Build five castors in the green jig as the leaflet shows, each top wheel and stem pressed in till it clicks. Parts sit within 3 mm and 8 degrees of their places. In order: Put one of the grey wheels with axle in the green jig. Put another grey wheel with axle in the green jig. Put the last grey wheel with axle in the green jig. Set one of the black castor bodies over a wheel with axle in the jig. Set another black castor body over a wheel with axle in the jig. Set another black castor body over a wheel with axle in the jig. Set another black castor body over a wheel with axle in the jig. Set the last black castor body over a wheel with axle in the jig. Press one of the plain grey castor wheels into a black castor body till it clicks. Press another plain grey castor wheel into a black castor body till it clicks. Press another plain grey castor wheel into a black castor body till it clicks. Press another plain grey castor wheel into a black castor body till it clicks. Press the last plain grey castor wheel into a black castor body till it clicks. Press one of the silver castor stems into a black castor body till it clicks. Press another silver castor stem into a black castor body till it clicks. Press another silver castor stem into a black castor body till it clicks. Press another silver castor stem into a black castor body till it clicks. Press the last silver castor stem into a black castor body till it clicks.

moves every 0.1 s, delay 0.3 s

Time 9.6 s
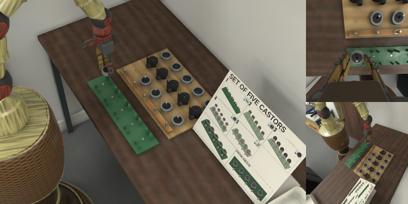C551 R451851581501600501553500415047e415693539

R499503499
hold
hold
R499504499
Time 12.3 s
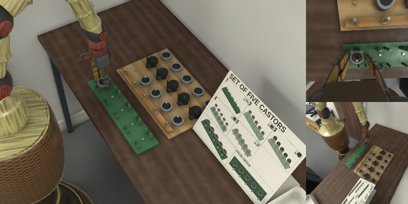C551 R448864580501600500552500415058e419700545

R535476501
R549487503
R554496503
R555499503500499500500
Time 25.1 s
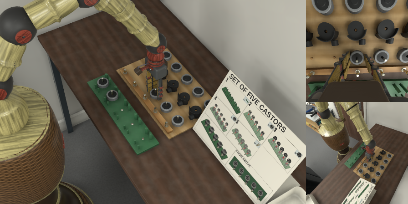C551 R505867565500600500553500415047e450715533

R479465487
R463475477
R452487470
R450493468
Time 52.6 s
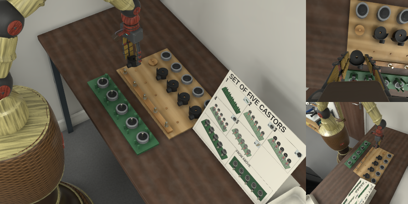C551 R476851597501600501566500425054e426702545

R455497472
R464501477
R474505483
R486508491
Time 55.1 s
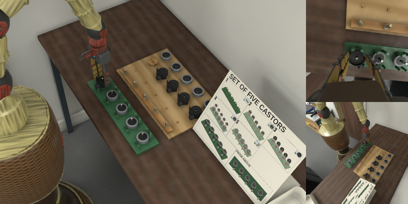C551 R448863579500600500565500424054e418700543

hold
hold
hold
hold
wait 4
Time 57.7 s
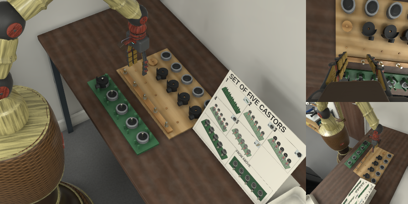C551 R492853590499600500565501424067e439709543

R524507504
R511509503
R504509501
R500505499
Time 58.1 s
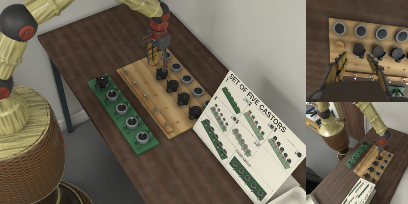C551 R511854594499600500565501424067e447718545

hold
hold
hold
hold
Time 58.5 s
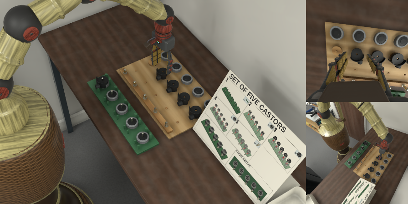C551 R513858594500600500565500424067e448720546

R499507499
R499515499500499500500
R499519499
R500514500
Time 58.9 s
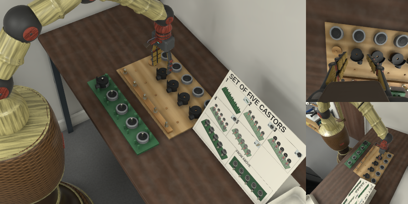C551 R513858594500600501565500424067e448720545

R499507499
hold
Re506503505
R499498498500500500460
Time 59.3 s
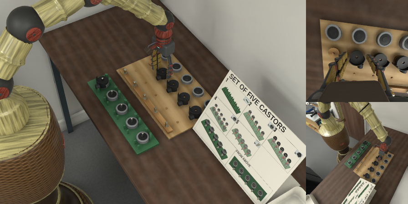C551 R513865595500600500566500425067e450725547

R499499499500500500460
R499499499500500500460
R499498499
hold
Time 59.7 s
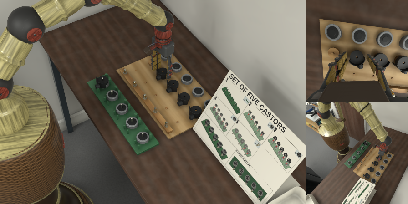C551 R513865594500600500566500425067e450725547

R499498499500500500460
R499498499500500500460
R499498499500500500490
R499498499500500500490
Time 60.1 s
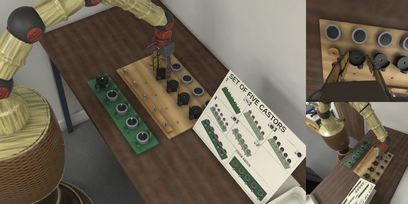C551 R513865595500600500566500425055e450725547

R499498499500500500490
hold
hold
hold
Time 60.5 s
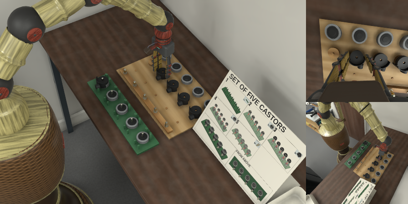C551 R513865595500600500566500425054e450725547

hold
R500493499
R499486498
R497474497
R492467494
R478469486
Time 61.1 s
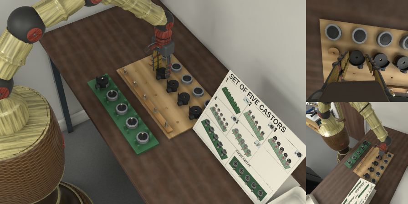C551 R513863595500600500566500425054e450723547

R463479477
R453489471
R451492470
R451495470
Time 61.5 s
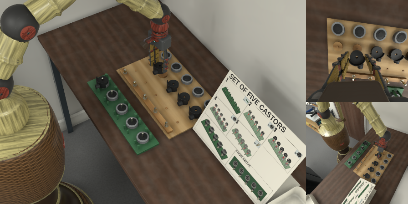C551 R505853590501600500566500425054e443711542

R451496470
R451496469500501501500
R451496469
R453495470
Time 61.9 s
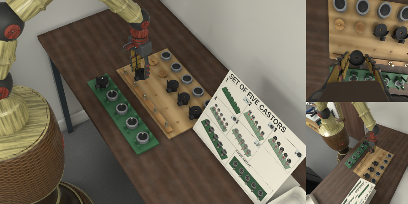C551 R485851578501600501566500425054e433700536

R456496472
R464501477
R474506484
R486509491
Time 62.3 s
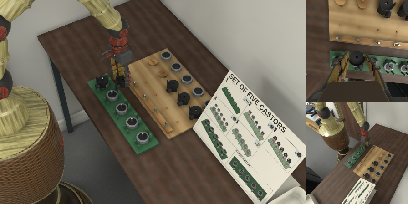C551 R466850566501600501565500424054e423692530

R494509496
R498507498
R499503498
R499499498500500500500
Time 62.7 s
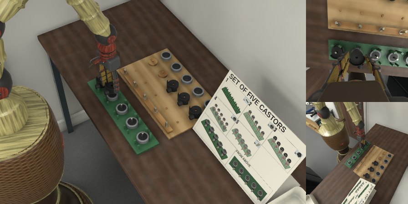C551 R459854562500600500565500424054e421692529

hold
hold
hold
R499501500
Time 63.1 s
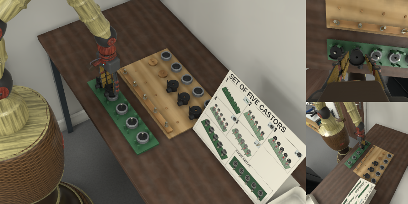C551 R459855561500600500565500424054e422693530

R499504499
R499507499499499500500
R500508499
R499510499500500500500
R499512498
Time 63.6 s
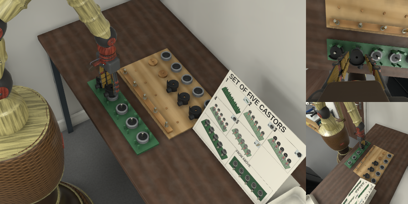C551 R459856561500600500565500424054e423694531

R499510498
R499507499
hold
R499500499
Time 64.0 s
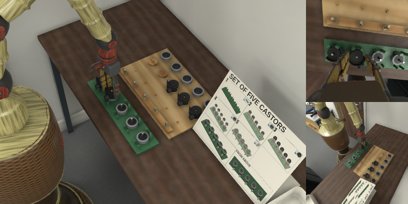C551 R459861561500600499566500425054e426698533

hold
hold
R499499499500500500510
hold
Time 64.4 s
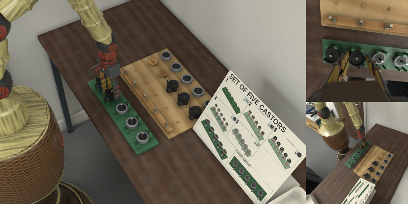C551 R459863561500600500566500425054e426699534

hold
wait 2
R500498499
hold
hold
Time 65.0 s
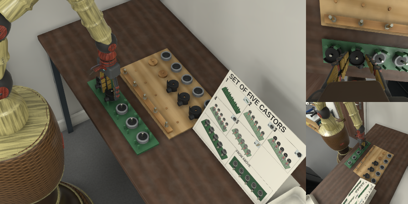C551 R459863561500600499566500425064e426699534

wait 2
R499493499500500500503
R501486499
R507476501
R517471503
R534477507
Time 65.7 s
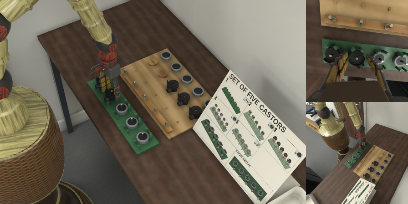C551 R459862561500600499566500425064e425697533

R549489510
R557498512500500500500
R558500513
R557499512
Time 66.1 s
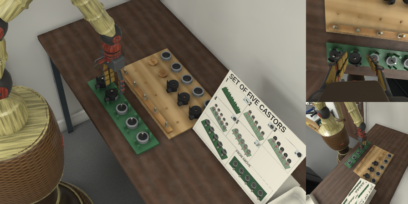C551 R468853563500600500566500425067e427695530

R556498512
R556498512
R556499512
R554499511501501498500
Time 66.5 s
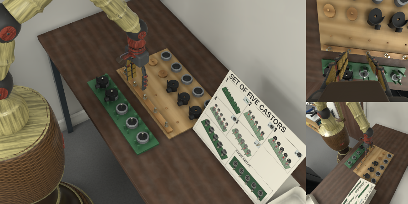C551 R492853569499600499566500425067e439704533

R548499510
R536503507
R524507504
R511510502
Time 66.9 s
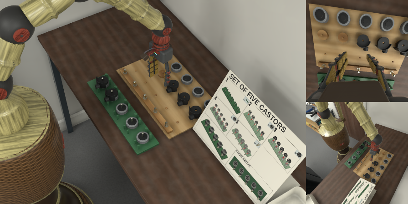C551 R515853574499600500565500424067e450714535

R504509501
hold
R499501499
hold
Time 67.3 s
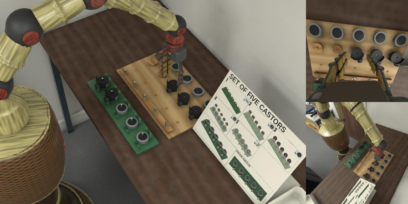C551 R524857577500600500565500424067e454720536

hold
R499506498500499500500
R499514499
R498518499
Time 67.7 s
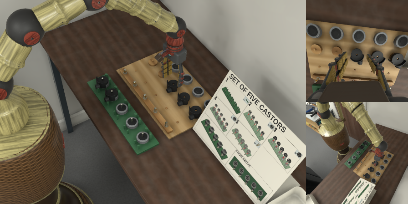C551 R524858577500600500565500424067e454720536

R499515499
R499507499
hold
R499498499
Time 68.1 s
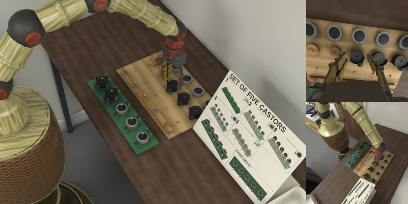C551 R524863577500600500566500425067e456723537

R499499498501500500460
R500499499501500500460
R500498499500500500460
hold
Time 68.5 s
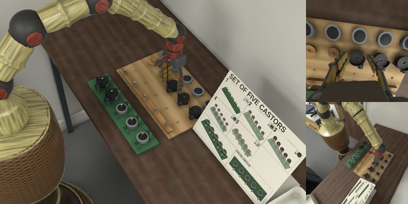C551 R524865577500600500566500425067e456725537

hold
R499498499500500500460
R499498499500500500460
R499498499500500500490
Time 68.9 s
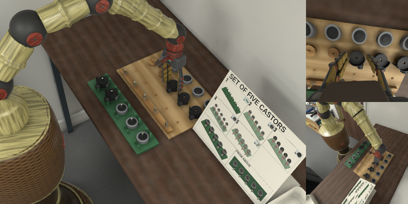C551 R524865577500600500566500425062e456725537

R499498499500500500490
R499498499500500500490
hold
hold
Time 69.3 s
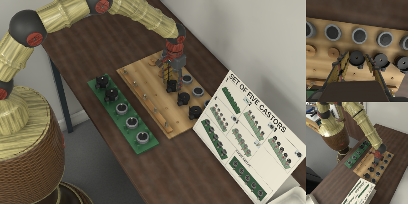C551 R524865577500600500566500425055e456725537

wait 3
R499493498
R499486498
R497474497
R492466495
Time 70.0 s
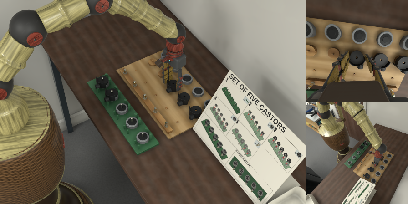C551 R524865577500600500566500425054e456725537

R478469486
R463479477
R453489470
R451492470
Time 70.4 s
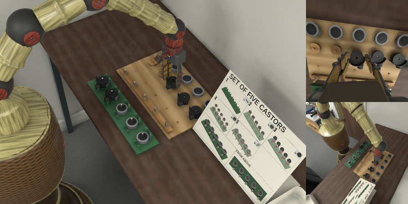C551 R522855575501600500566500425054e451715534

R451496469500500501500
R451497469
R451496469
R451495470
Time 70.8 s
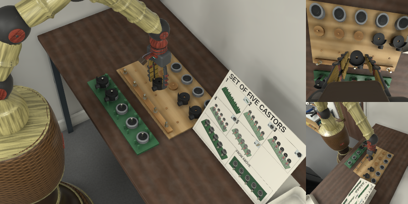C551 R504851564501600500566500425054e441703528

R452495470
R455497472
R464501477
R475505484
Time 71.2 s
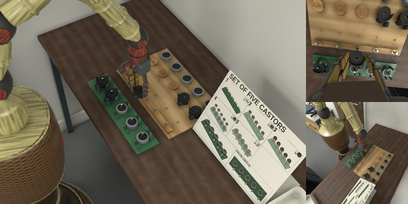C551 R484850552501600501566500425054e430694522

R486509491
R494510496
R498507498
R499503499500501500500
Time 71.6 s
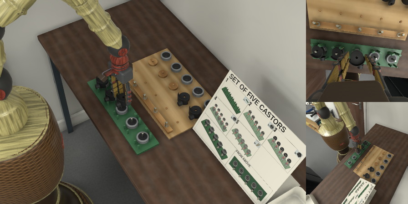C551 R471852544501600500566500425054e427692519

hold
hold
hold
hold
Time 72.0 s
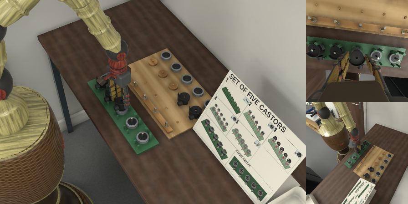C551 R470855543500600500565500424054e428693520

R499501499
R499503498
R499506498500499500500
R500507499
